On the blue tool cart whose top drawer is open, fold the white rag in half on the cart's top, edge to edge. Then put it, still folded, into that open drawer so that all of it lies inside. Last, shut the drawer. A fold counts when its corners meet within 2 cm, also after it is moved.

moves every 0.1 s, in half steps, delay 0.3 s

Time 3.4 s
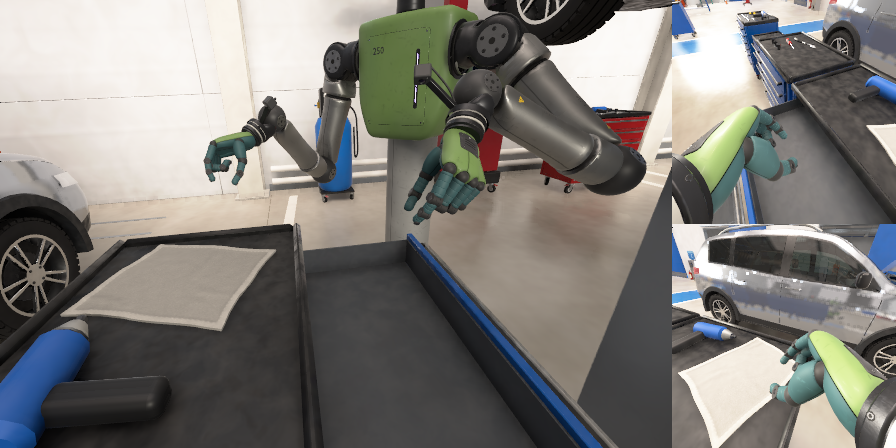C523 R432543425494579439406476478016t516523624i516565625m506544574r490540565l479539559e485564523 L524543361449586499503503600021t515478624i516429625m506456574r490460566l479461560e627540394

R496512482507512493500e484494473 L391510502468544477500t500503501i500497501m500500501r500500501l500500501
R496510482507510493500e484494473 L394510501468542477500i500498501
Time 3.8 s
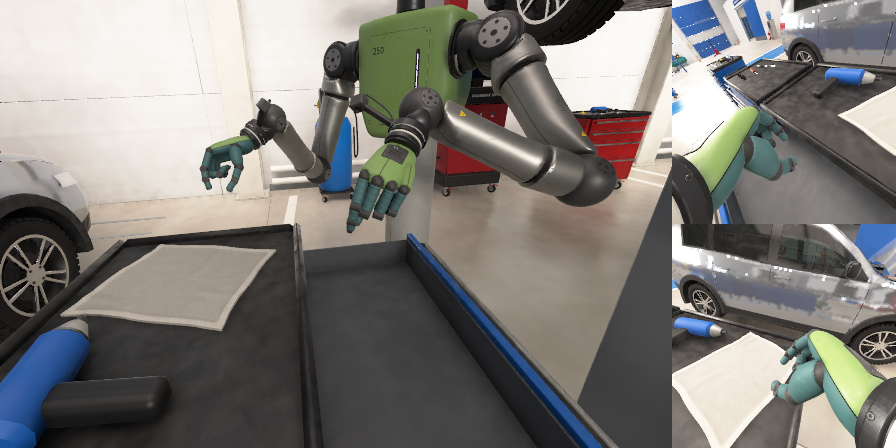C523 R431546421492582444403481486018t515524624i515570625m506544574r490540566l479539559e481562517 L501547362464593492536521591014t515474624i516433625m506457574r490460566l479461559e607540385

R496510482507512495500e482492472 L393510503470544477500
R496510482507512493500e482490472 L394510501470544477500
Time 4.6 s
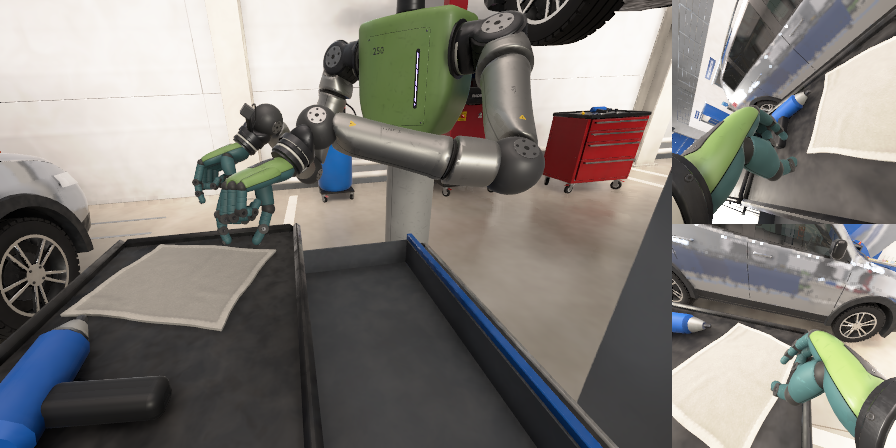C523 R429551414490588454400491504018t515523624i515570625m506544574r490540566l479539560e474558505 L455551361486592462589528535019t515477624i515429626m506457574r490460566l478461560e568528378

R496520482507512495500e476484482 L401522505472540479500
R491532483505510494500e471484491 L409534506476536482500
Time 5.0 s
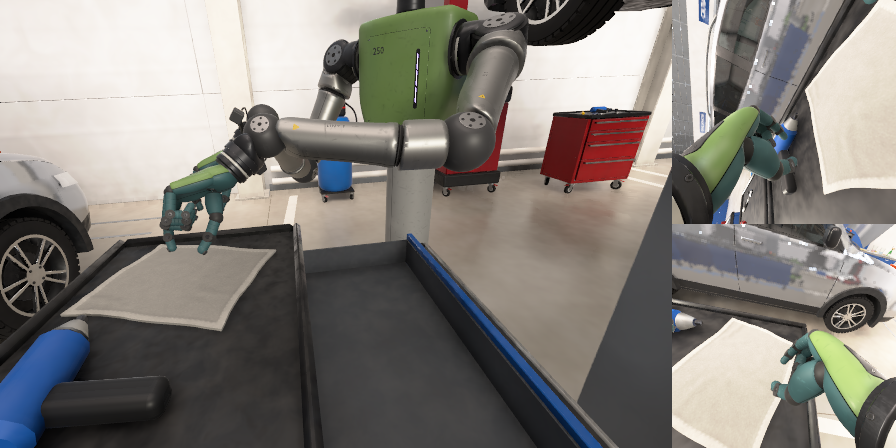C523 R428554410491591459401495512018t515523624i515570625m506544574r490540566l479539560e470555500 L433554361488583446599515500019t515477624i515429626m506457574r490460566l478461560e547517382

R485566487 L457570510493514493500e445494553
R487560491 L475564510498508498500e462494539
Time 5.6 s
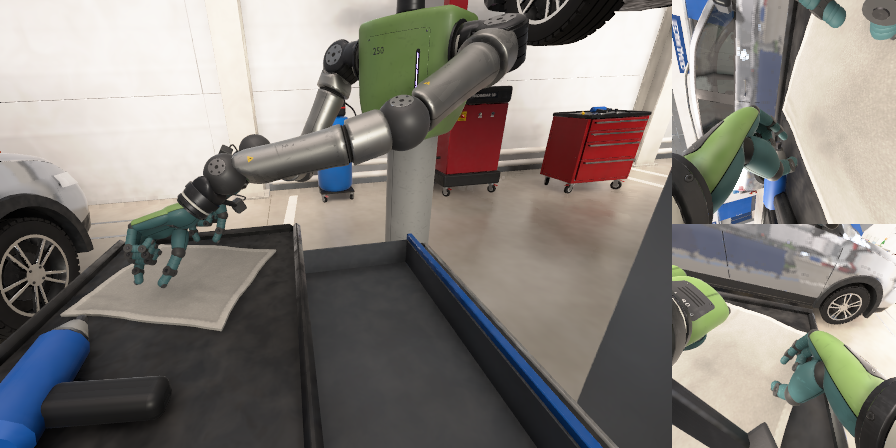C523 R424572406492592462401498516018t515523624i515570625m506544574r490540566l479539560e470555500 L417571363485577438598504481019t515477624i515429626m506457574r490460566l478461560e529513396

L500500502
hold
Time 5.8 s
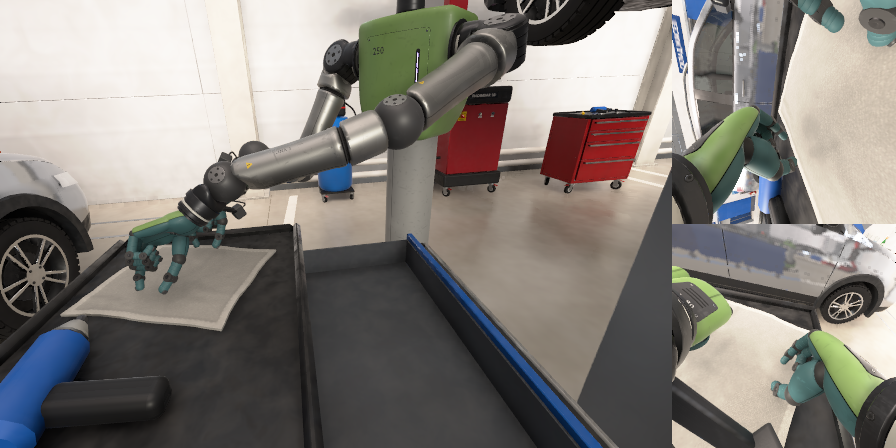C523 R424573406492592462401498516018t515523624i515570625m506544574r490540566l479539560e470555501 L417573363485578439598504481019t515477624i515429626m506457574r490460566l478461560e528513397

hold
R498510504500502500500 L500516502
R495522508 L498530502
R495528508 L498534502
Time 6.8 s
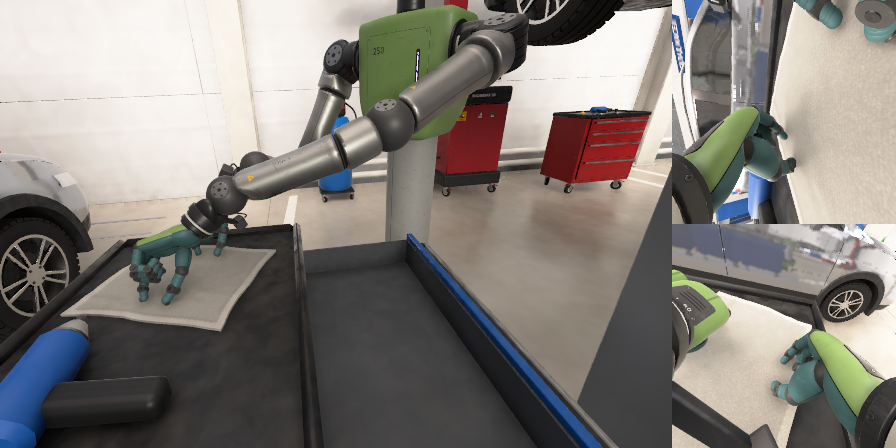C523 R423579407491592462402497517018t515524624i515570625m506544574r490540566l479539560e471557503 L416580364485578439598504481019t513477624i515430626m506457574r490460566l478461560e525515403

Rt499502501i499497500 Lt503497500i500504499
R500508500t500504501i500495500 L500506498t503495500i500505500
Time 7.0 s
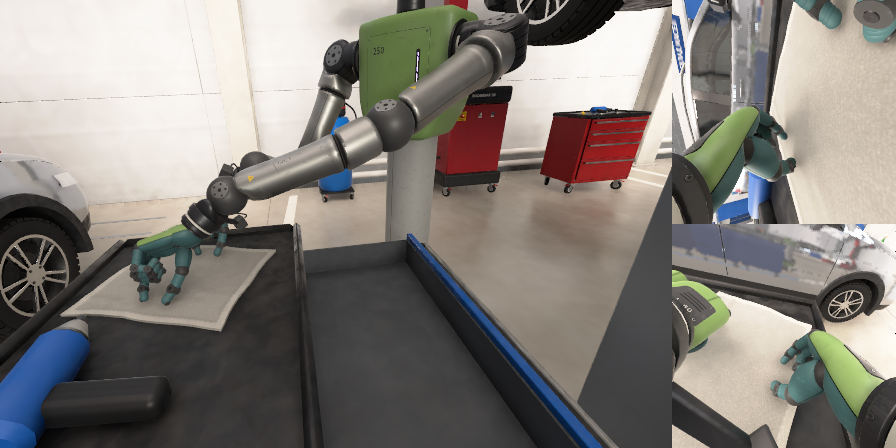C523 R423579407491592462402498517018t515524624i515570625m506544574r490540566l479539560e471557503 L416580364485577439598504481019t513477624i515430626m506457574r490460566l478461560e525515403

R500510500t500505500i500495500 Lt502495500i500504500
Rt499506500i500494500 Li500504500
Rt498506500i500494500 Lt502496500i500505500
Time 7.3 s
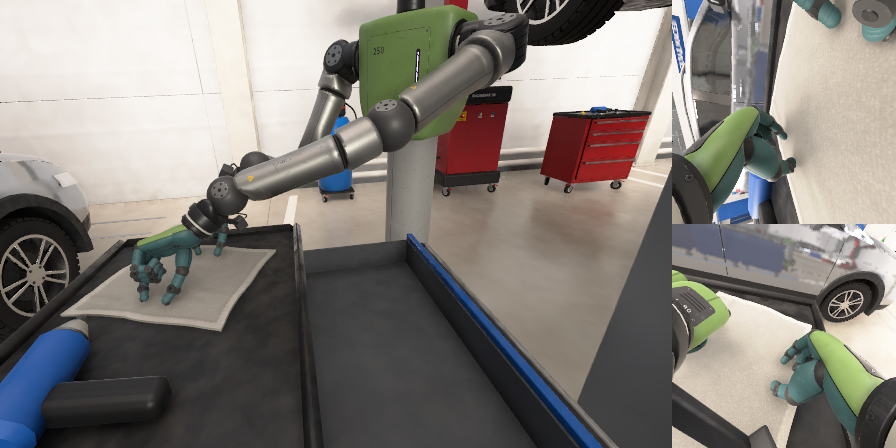C523 R423579407491592462402498517017t515524624i515569626m506544574r490540566l479539560e471557503 L417580363485577439598504481017t513476624i515431625m506457574r490460566l478461560e525515403

Rt498505500i500494500 Lt502496500
Rt498505500i500494500 Li500505500
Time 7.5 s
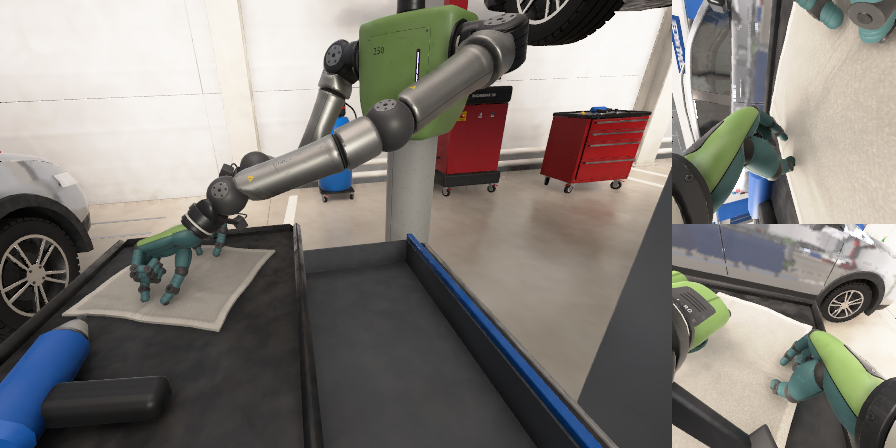C523 R423579407491592462402498517013t517527625i515566626m506544574r490540566l479539560e471557503 L416580363485577439598504481014t513473624i515433625m506457574r490460566l478461560e525515403

Rt499506500i501494500 Lt503496500i501506500
Rt498506500i501493500 Li501506500
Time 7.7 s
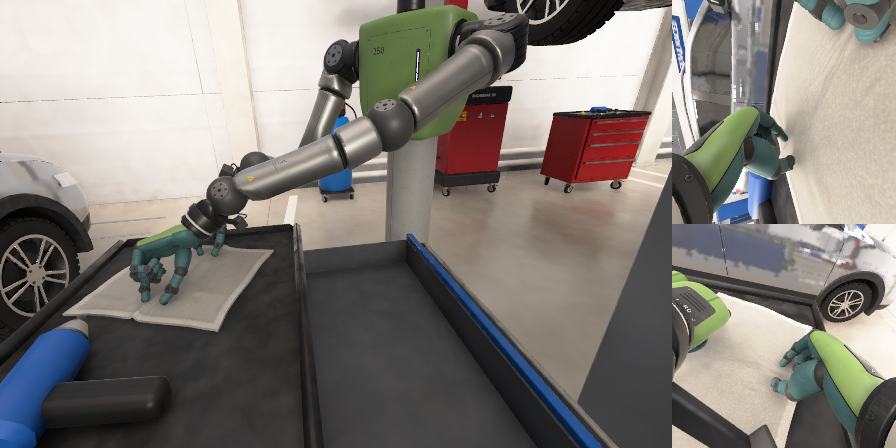C523 R423579407491592462402497517008t517530625i515562626m506544574r490540566l479539560e471557503 L416580363485577439598504481011t513472624i515435626m506457574r490460566l478461560e525515403

Rt498506499i501493499 L502508498t502496500i501507499
Rt498506499i501492498 Lt502496500i501507499
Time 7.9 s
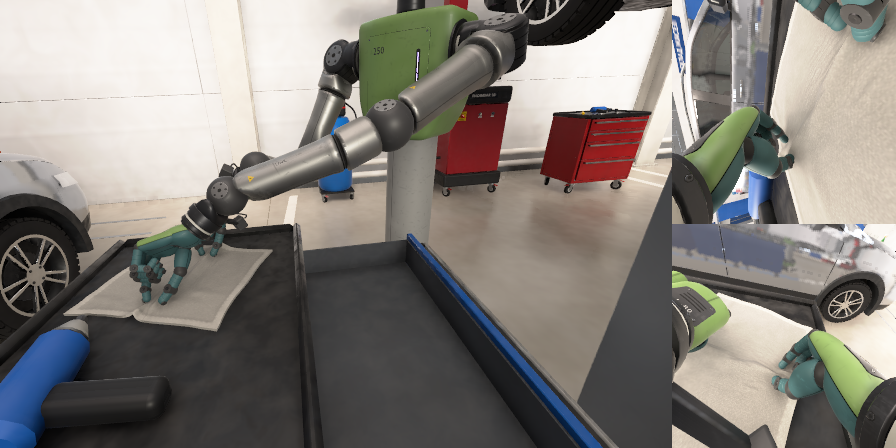C523 R423579407491592461402497517004t517533625i516559626m506544574r490540566l479539560e471557503 L416580364485577439598504481008t513470624i515437626m506457574r490460566l478461560e525515403

Rt498507499i500497499 Lt502496500i501507499
Rt499509497i501491497 Lt502496500i501506500
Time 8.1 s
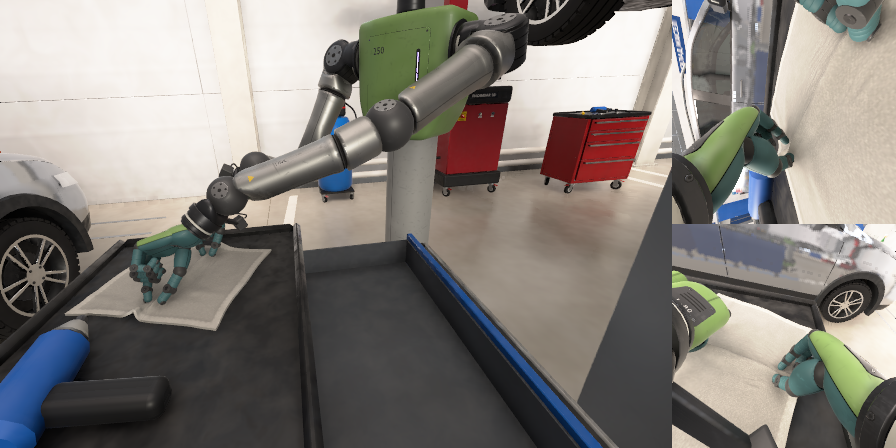C523 R423579407491592461402497517000t517536625i516556626m506544574r490540566l479539560e471557503 L416580364484577439598504481005t513468624i515440626m506457574r490460566l478461560e525515403

Rt501524490i504476490m500500497r500501498l500500498 Lt502495500i501506500
Rt503536481i508463480r500500497l501500497 Lt502495500i501507499
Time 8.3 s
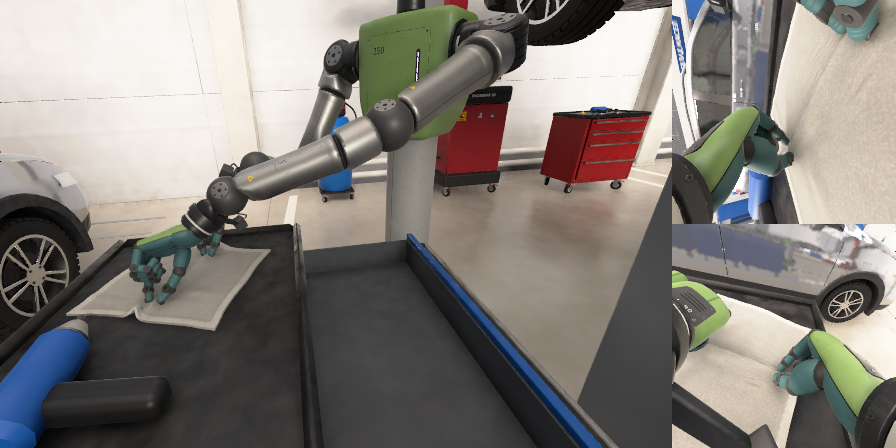C523 R423579407491592461402497517000t517536625i516554626m506544574r490540566l479539560e471557503 L416580364484577439598505481002t513467624i516443626m506457574r490460566l478461560e525515403

Rt504540478i509461476m500500497 Lt501494500i501508498
Ri508462476m500500497r500500497l501501497 Lt502493499i501504499
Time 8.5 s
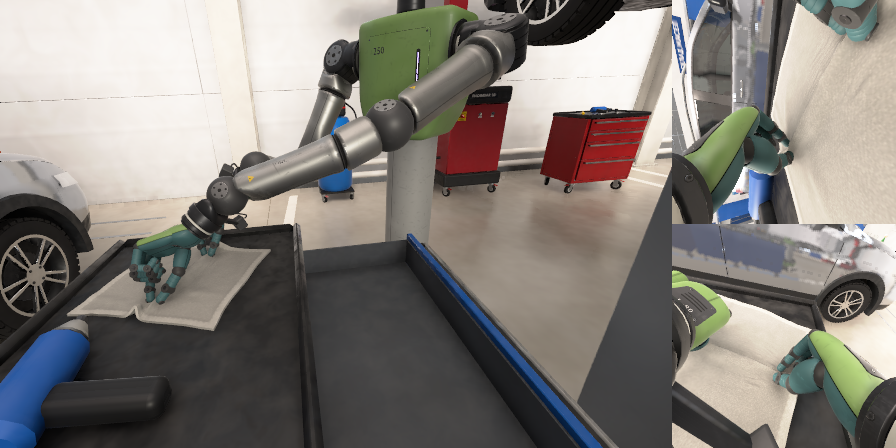C523 R423579407491592461402497517000t517537625i516554626m506544574r490540566l479539559e472557503 L416579364484577439598505481000t513466624i516444626m506457574r490460566l478461560e525515403

R502508500m500500497r500500497 L504508496t502489497i502512496m500500499l500500499
R502498500m500500497r500500497l500500498 L504498496t504474490i505527488m500500497r500500497l501500497
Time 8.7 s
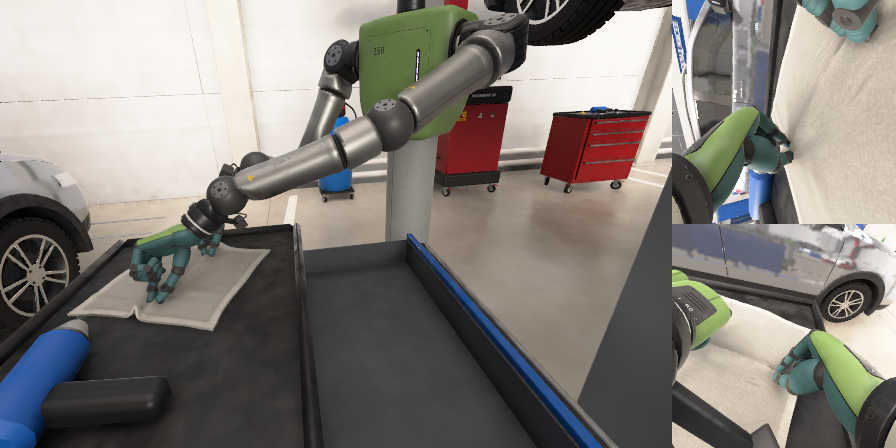C523 R423579407491592461402497517000t517537625i517552626m506544572r490540564l479539557e472557503 L416579364484577439598505481000t513465625i516446626m506457574r490460566l478461560e525515403

R500484500m500500497r500500497l500500498 L502482496t506462480i508539477
R498460500m500500497l500500498e485492493 L500460498t506460478i509540475m500500497r500500497l501499497
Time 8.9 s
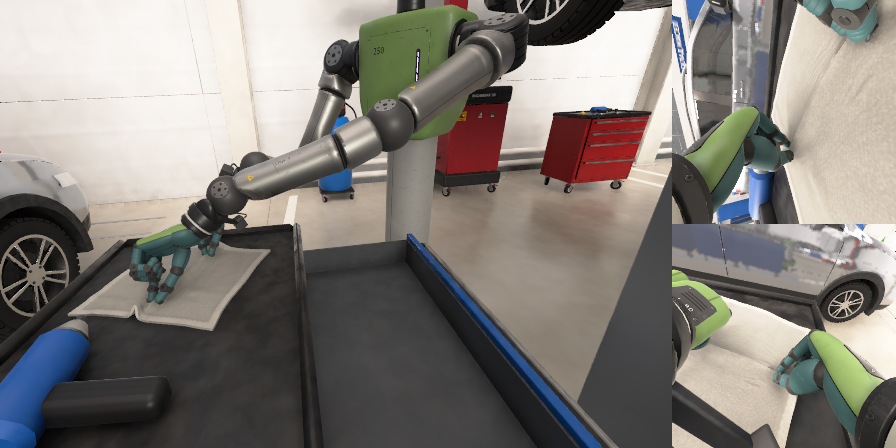C523 R423579407491592461402497517000t517537625i516552626m506544570r490540562l479540556e472557503 L416579364484577439598505481000t513464625i516446626m506457574r490460566l478461560e525515403

R498440500m500500497r500501497l500501498e481488488 L500440500t506460478m500500497r500500497l501500497
R498428500500500502500m500500497l500501498e481486484 L498428500500502502500m500500497
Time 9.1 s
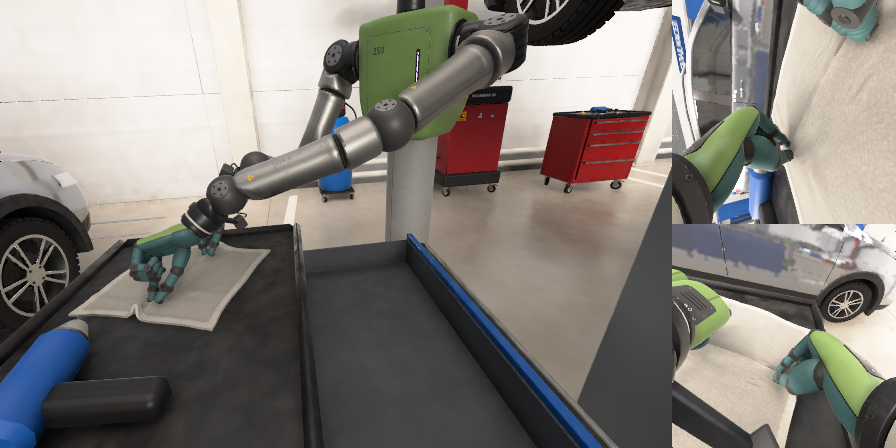C523 R423578407491592462402498517000t517537625i516552626m506544568r490540561l479540555e471556502 L416579364485578439598504481000t514463625i517448626m506457573r490460565l479461558e526514401

R496422500502500502500e482484478 L496424500m500500497r500500497l500500498
R494418501502502504500m500501498r499501499l500501499e478480474 L496420500500502502500m500500497r500500497l500500498
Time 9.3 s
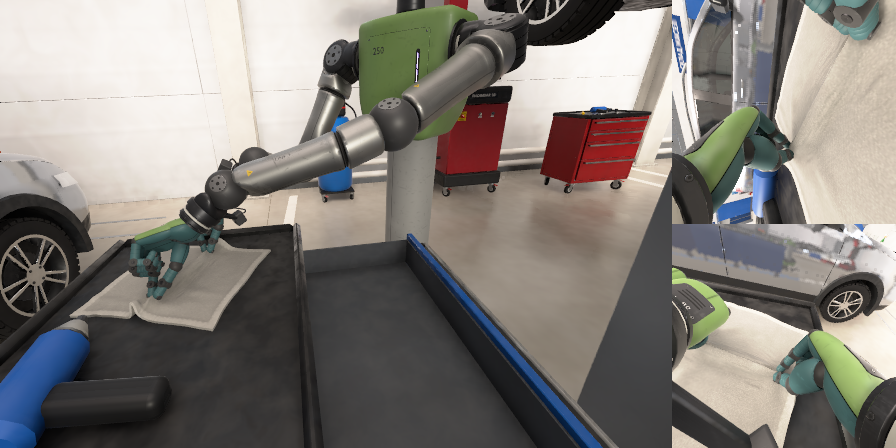C523 R423573407491592462402498517000t517537625i516552626m506544566r490540559l479540553e469555501 L416573363485578439598504481000t514463625i517448626m506456571r490460563l479461557e528512397

R494420499l500501499e478478474 L494420501502504502500m500500497l500500498e507456470
R494426499502502504500r500501499 L494424499502504502500m500500497r499499497l500499498e504454474
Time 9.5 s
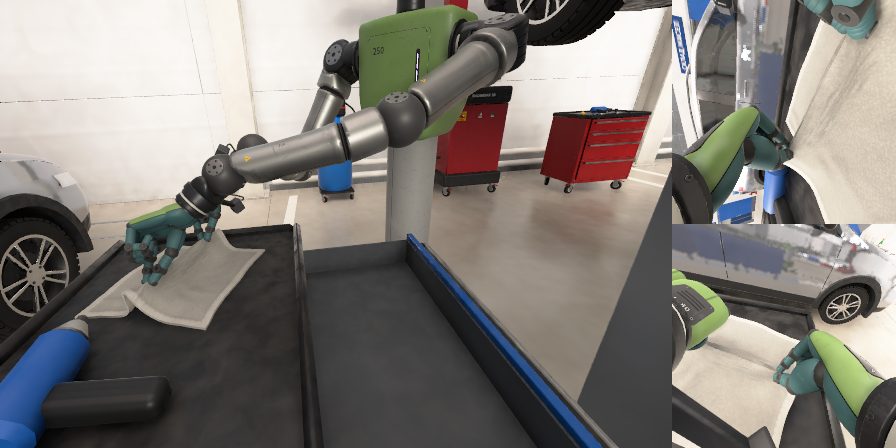C523 R422565407490592462402497517000t517537625i516552626m506544564r490541557l479541552e467553499 L416565363484577439598505480000t514462625i516448626m506456569r491460561l479461555e530509393

R494432499r500501499 L494432499500502502500m500500497e504464482
R496448500 L496450500l500499499e503476488
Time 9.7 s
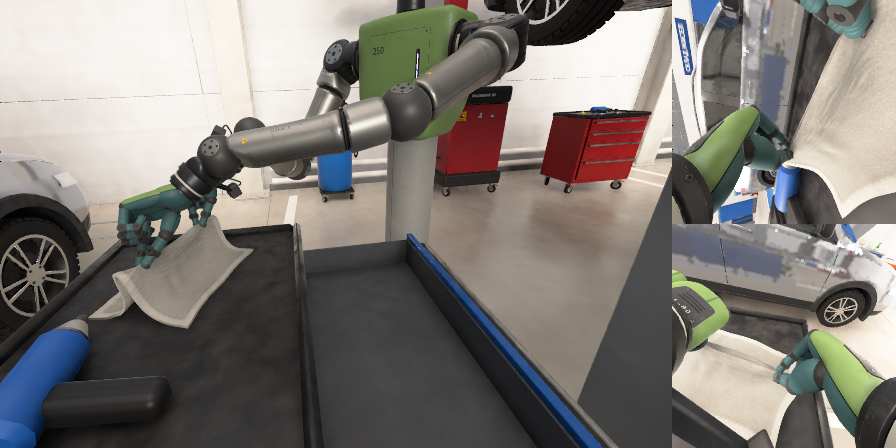C523 R422556407489592462402495518000t517537625i516552626m506544563r490541557l478541551e465551496 L415556364482577439598506479000t514462625i516448626m506456567r491460559l479461554e531505390

R496468502500500502500r500501499 L498468500500500502500m500499498r500499499l500499499
R498484502 L498484502
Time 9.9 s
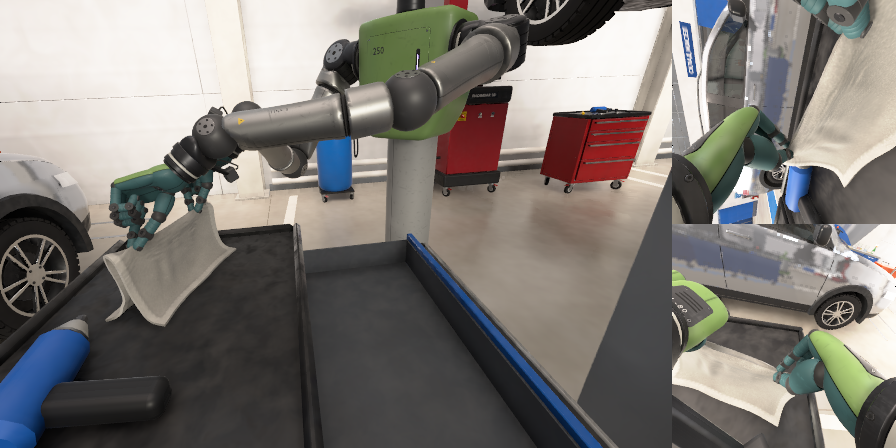C523 R421548407487592463402494519000t517537625i516552626m506545563r490542556l478542551e463549493 L415548364481577440597507478000t514462625i516448626m506456565r490459558l479460553e531501388

Lr500499499l500499499
Lr500499499
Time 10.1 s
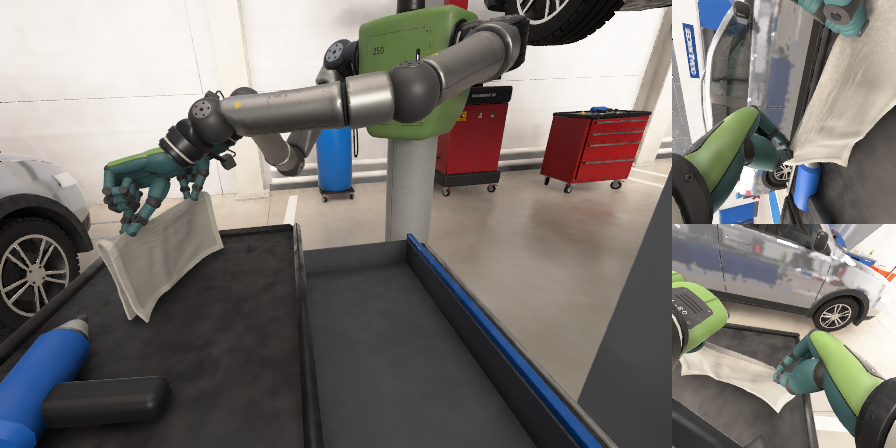C523 R421543407487592463402494519000t517537625i516552626m506545563r490542556l478542551e462547492 L414543364480577439597508478000t514462625i516448626m506456564r490459557l479460552e531499387

L500500498
R500500500 Lr500499499
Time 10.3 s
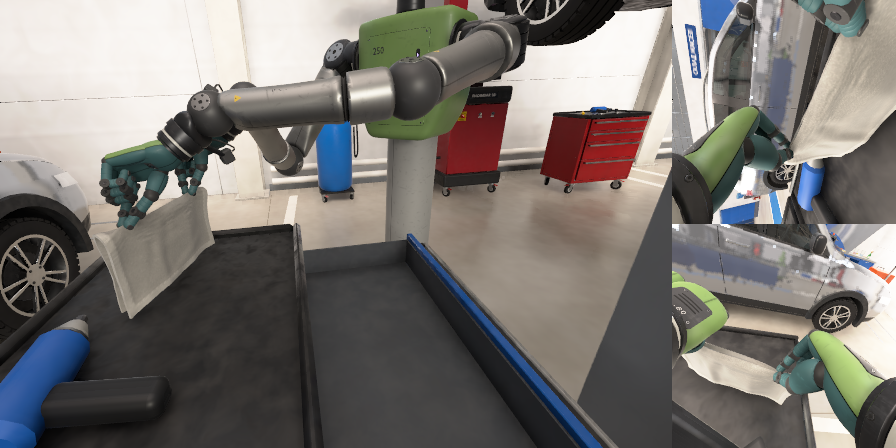C523 R420542408486592463402493519000t517537625i516552626m506545563r490543556l478542551e461547492 L414542364480577439597508478000t514462625i516448626m506455563r490458557l478459551e531499387

hold
R506506499 L506506499500502500500
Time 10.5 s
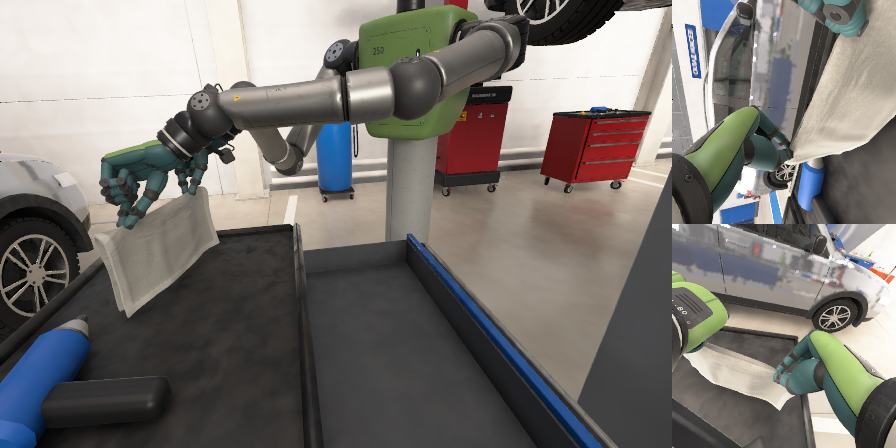C523 R420542407486592463402493519000t517537625i516552626m506545563r490543556l478542551e461547492 L414542364480577439597508478000t514462625i516448626m506455563r490458556l478458551e531499387

R514516497500502502500 L514516497502502502500
R527530494502502504500 L527530494502504504500
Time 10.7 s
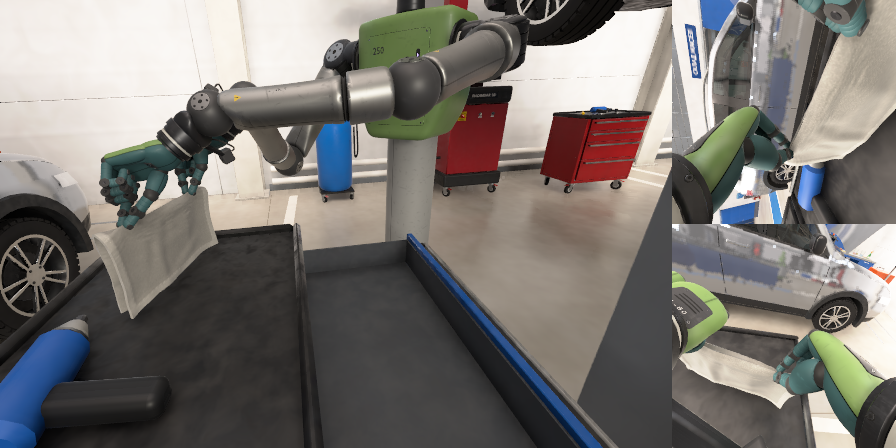C523 R420542407486592463402493519000t517537625i516552626m506545563r490543556l478542551e461547492 L414542364480577439597508478000t514462625i516448626m506455563r490457556l478458551e531499387

R541544494501502506500 L539544493502504504500
R547550492501502506500 L547552492502504504500
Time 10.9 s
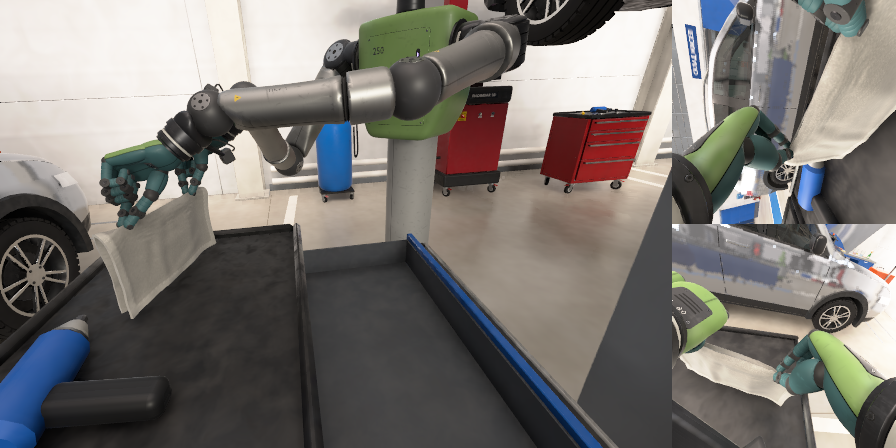C523 R421543407486592463402493519000t517537625i516552626m506545563r490543556l478542551e462548492 L415543364479577440597508477000t514462625i516448626m506455563r490457556l478458551e533500386

R551554492500502504500 L551554492500504504500
R551556492500502504500e531520511 L551556490500502504500
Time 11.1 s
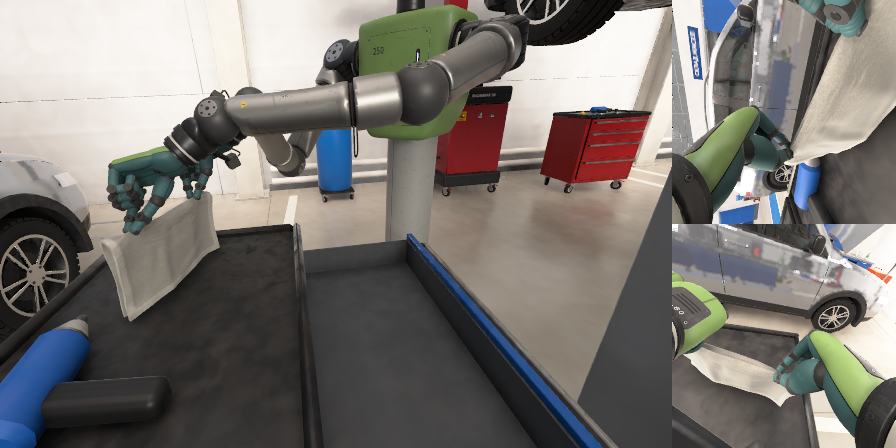C523 R424546407484592464402491520000t517537625i516552626m506545563r490543556l478542551e466550493 L418547363477577440597510476000t514462625i516448626m506455563r490457556l478458551e538504382

R553558491502502504500e531518509 L551558490502502504500
R551556490502502504500e534518505 L551556490502504504500
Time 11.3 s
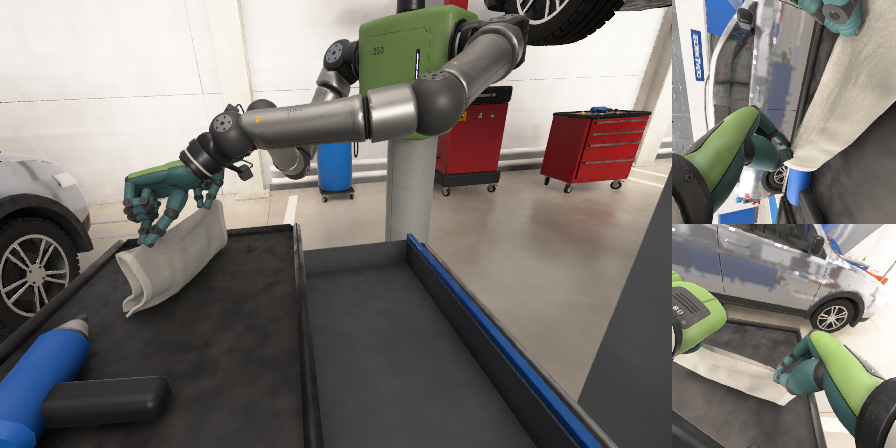C523 R430552406482591464403488520000t517538625i516552626m506545563r490543556l478542551e469553494 L424553362475577441596512475000t514462625i516448626m506455563r490457556l478458551e544508379

R553558491502502504500e536518507 L553556491502504504500
R551556492500502504500e534516505 L551556492
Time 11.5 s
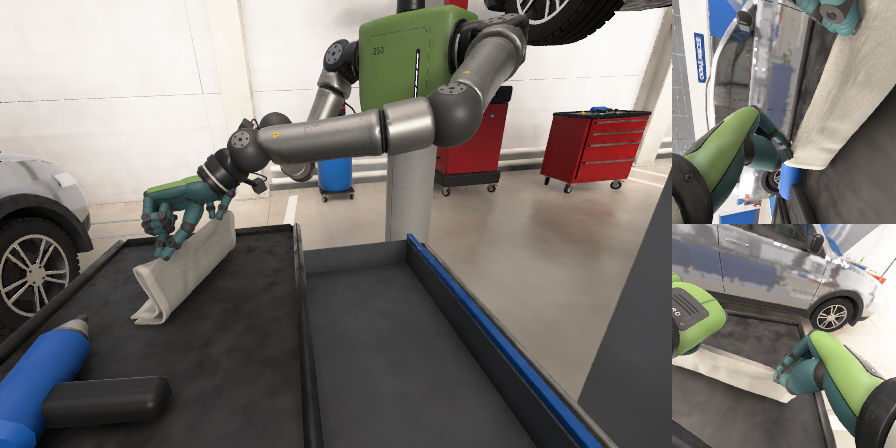C523 R435558405479591464403487521000t517538625i516552626m506545563r490543556l478542551e473555495 L429559361473576441596513474000t514462625i516448626m506455563r490457556l478458551e550513378

R549552492500502504500e532512503 L547554492500502502500
R541544494 L539544493500502502500
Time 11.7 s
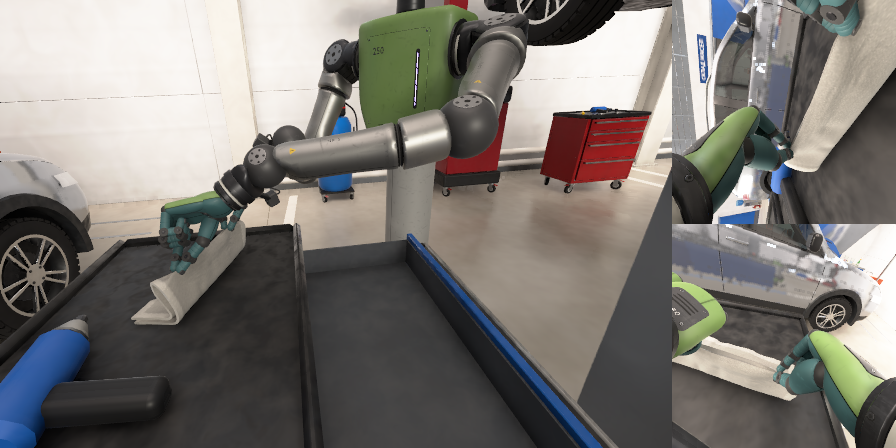C523 R441565404478591465404485522000t517538625i516552626m506545563r490543556l478542551e477557496 L435565360471576442595515472000t514462625i516448626m506455563r490457556l478458551e556517376

R529532494500500502500 L529532494502502502500
R516520497 L516518495502502502500
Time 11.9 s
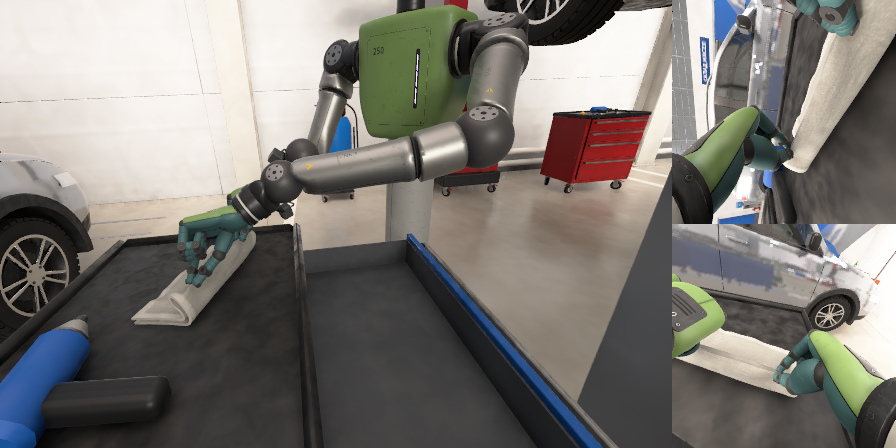C523 R446571403476591465404483523000t517538625i516552626m506545563r490543556l478542551e480558496 L440571360470576442595516472000t514462625i516448626m506455563r490457556l478458551e561521376

L506508499
hold
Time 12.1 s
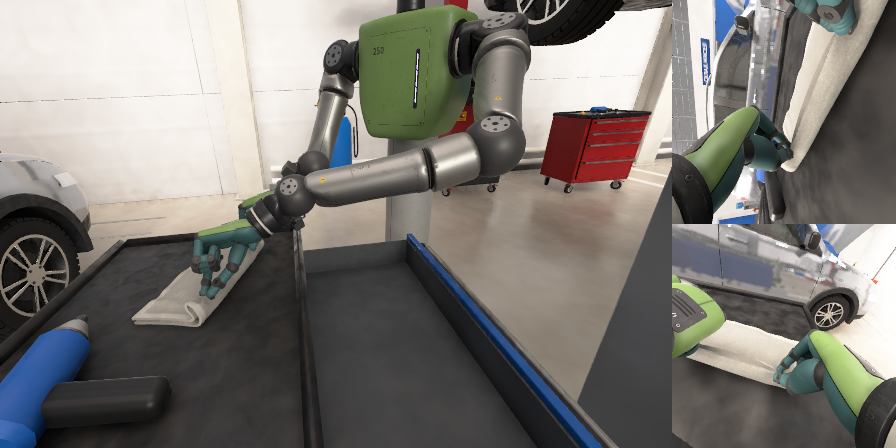C523 R451575402475590465404482523000t517538625i516552626m506545563r490543556l478542551e483559496 L444576359469576443594517471000t514462625i516448626m506455563r490457556l478458551e565523376

hold
hold
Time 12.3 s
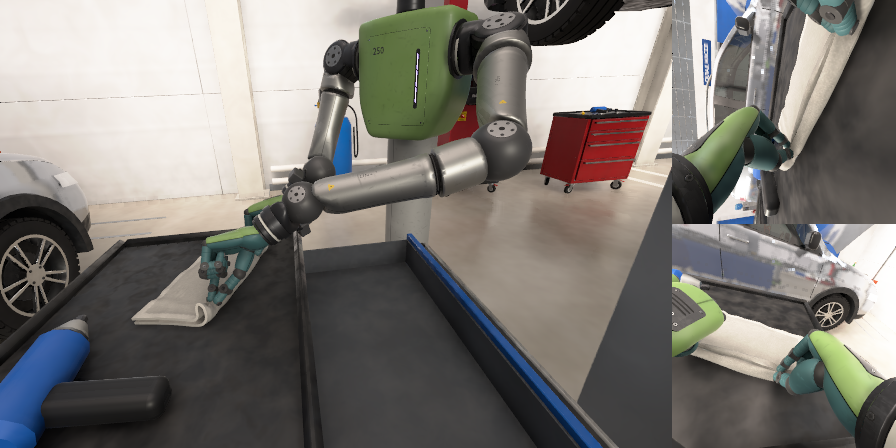C523 R452577402474590465404482523000t517538625i516552626m506545563r490543556l478542551e483559497 L446577359468576443594518471000t514462625i516448626m506455563r490457556l478458551e566524376

Rt503534482i507467481m500500501r500500501l500500501 Lt505466483i507534480m500500501r500500501l500500501
R500498500t500515493i502488493m500499505r500499504l501498503 L500498500t503486493i503513493m500501505r500501502
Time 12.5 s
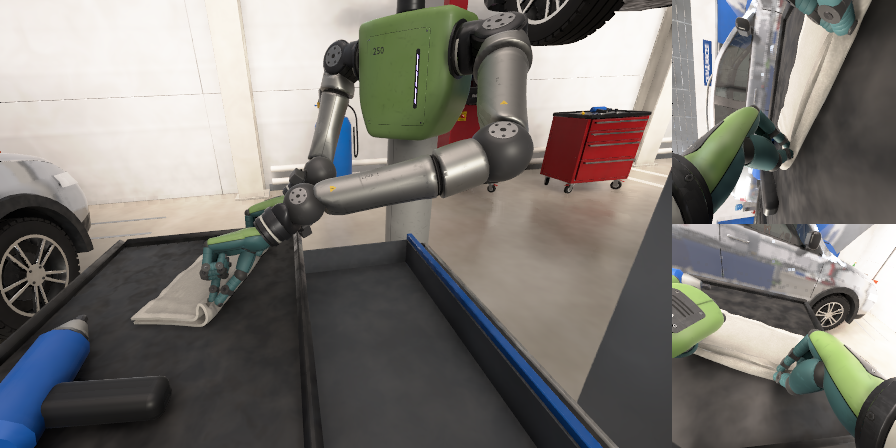C523 R452577402475590465404482523000t517538625i516552626m506545563r490543556l478542551e483559496 L446577359468576443594518471000t514462625i516448626m506455563r490457556l478458551e566524376

Rt499492499i499512500m500499509r500498508l501497505 Lt501508499i499487500m500502508r500502505l501502505
R500498500t499486500i499518500m500501507r500498505l500498504 L500498500t501515500i498483499m500500506r500502508l501502508
R500498500t499483500i499519499m500500506l500499503 L500498500t500517501i497481499m500500506r500501507
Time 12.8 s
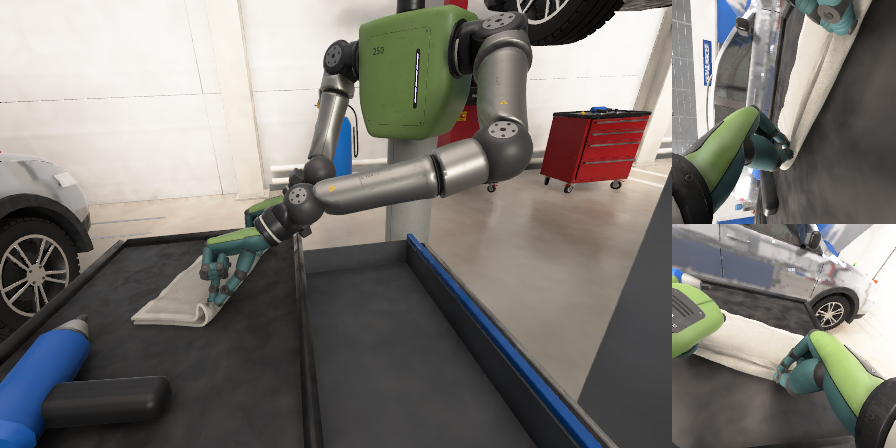C523 R452577402475590465404482523000t517538625i516553626m506544565r490542557l478541552e483559496 L446577359468576443594518471000t515462624i517447626m506456564r490458557l478458551e566524376

R500498500t499489501i499511500r500500502 L500498500t500511501i498489500m500500504
R500498500t499496500i499503500r500501503l501500502 L500498500t500503500i500497500m500500502r500500502l500500501
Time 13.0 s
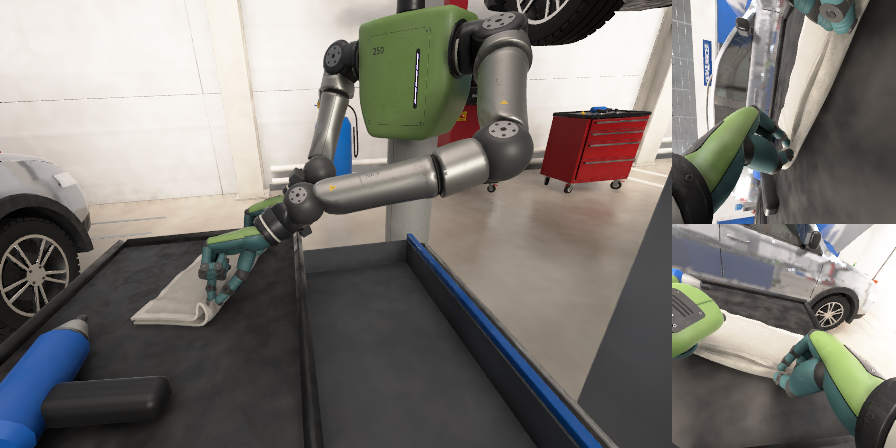C523 R452576402475590465404482523005t516533624i516561625m506544571r490541562l479539555e483559496 L446577359468576443594518471005t515467624i516439625m506457570r490459561l479460556e566523376

R500498500t500501500r500500502 L500498500i500501500m500500501
R500498500i500498500r500500502l500500502 L500498500i500502500
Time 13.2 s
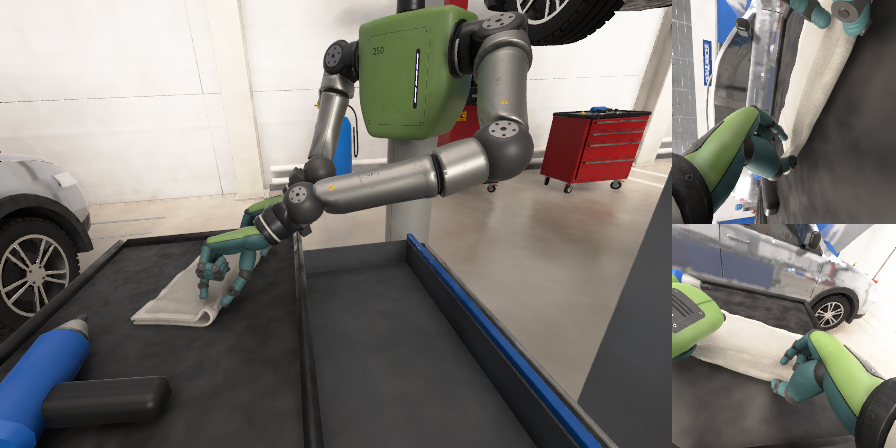C523 R452576402475590465404482523020t515523624i515572625m506544573r490540563l478539556e483559496 L446577359468576443594518471020t515477624i515428625m506457573r490459565l479461559e566523376

R500496500t500501500l500500502 L500498500498498498500m500500501
R502492500499498492500 L502494500499494492500
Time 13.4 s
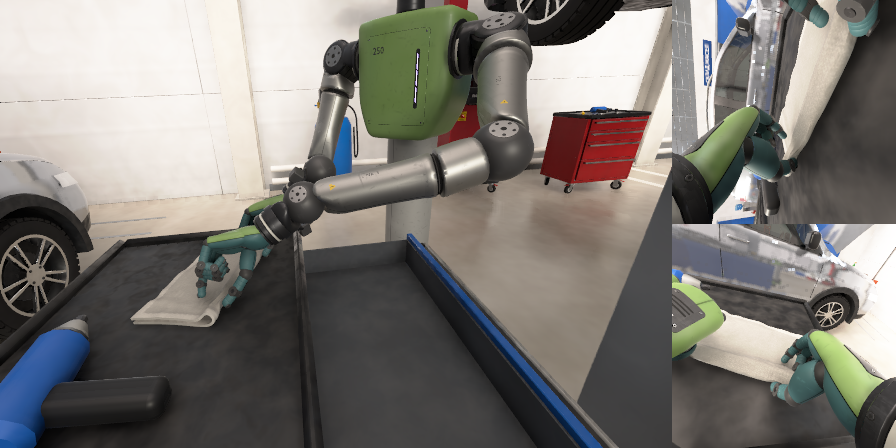C523 R452576402475590465404482523020t515522624i515572625m506544574r490541565l479539558e483559496 L446576359468576443594518471020t515477624i515428625m506457573r490460565l478461559e566523376

R502488500497494484500 L502488500497490486500
R502484500498492480500 L502482500497486484500
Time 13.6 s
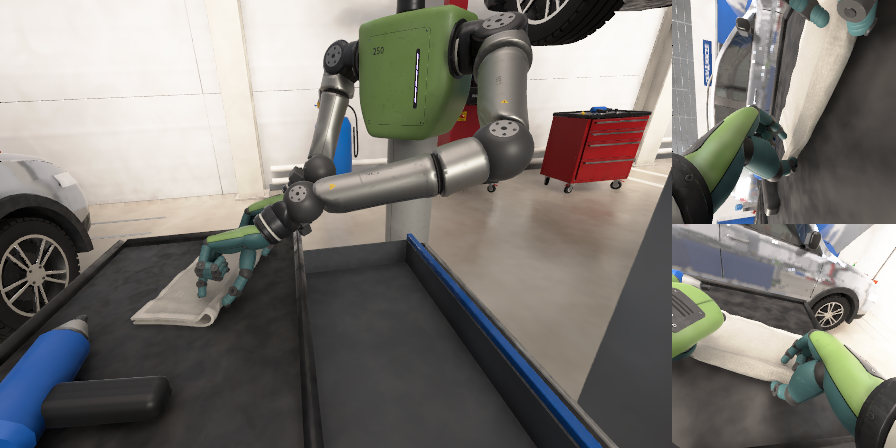C523 R452576402475590465404482523019t515523624i515571625m506544574r490541565l479539559e483559496 L446576359469576443594517471019t515477624i515429625m506457574r490460566l478461559e565523376

R502480498498492480500 L502480500497486484500
R502486498497494488500 L502486500497492490500
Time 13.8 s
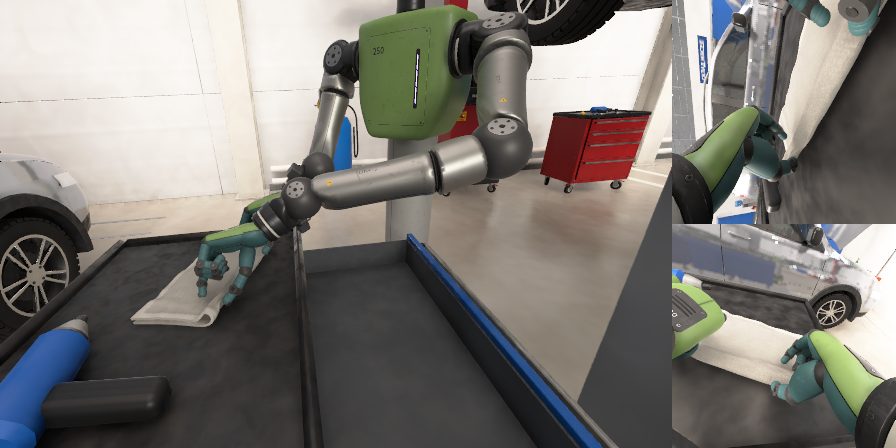C523 R453574402481591464403488521019t515523624i515571625m506544574r490541566l479539559e483559497 L446575358475577441596512474019t515477624i515429625m506457574r490460566l478461559e564521375

hold
hold
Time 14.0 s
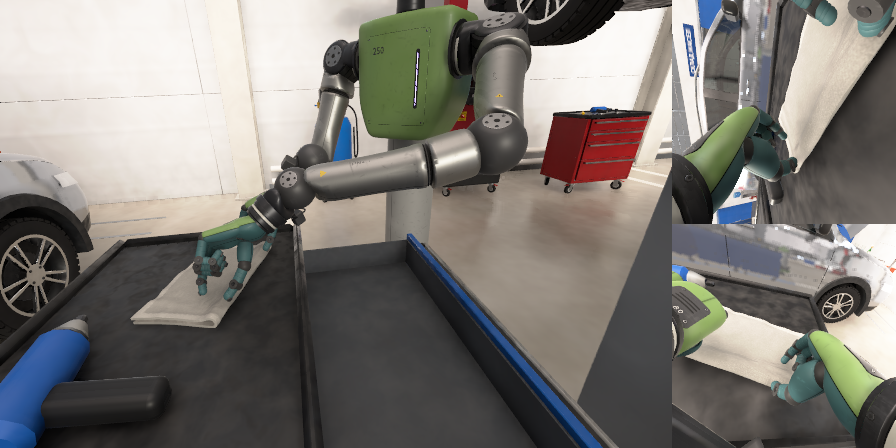C523 R453572402489592463402496518019t515523624i515571625m506544574r490541566l479539559e483559496 L447573358483578439598506480019t515477624i515429625m506457574r490460566l478461559e561520375

R500500500
hold
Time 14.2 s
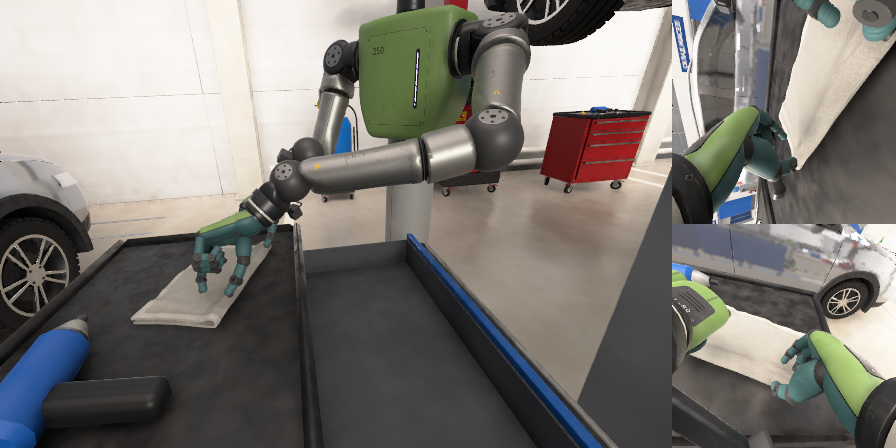C523 R453572402491592462401498517019t515523624i515571625m506544574r490541566l479539559e483559497 L447572358485577438598504481019t515477624i515429625m506457574r490460566l478461559e561519375

Le501516508
Le506538521
L500500500e507550531
